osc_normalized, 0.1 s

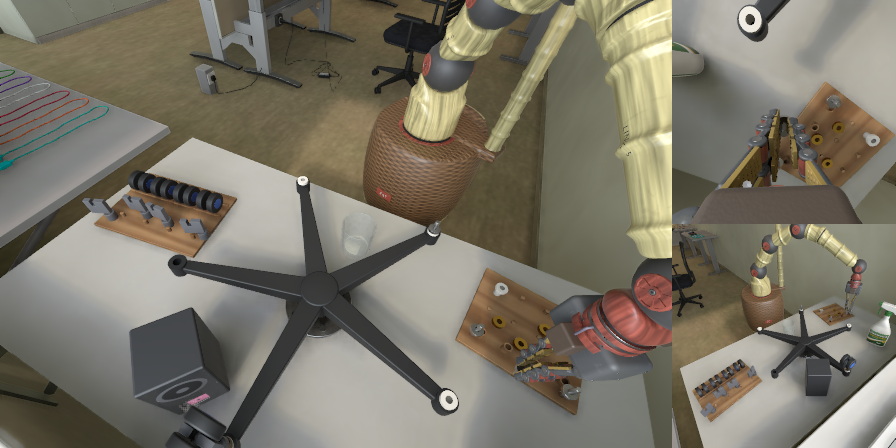R 514 520 162, -1 0 -100, -68 -73 0, 10. Base. Camera 851 361 679, -48 -41 -78, -70 71 6

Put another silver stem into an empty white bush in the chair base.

[0.129, -0.071, 0.050, 0.000, 0.000, 0.000, 1.00, 0.000, 0.000, 0.000]
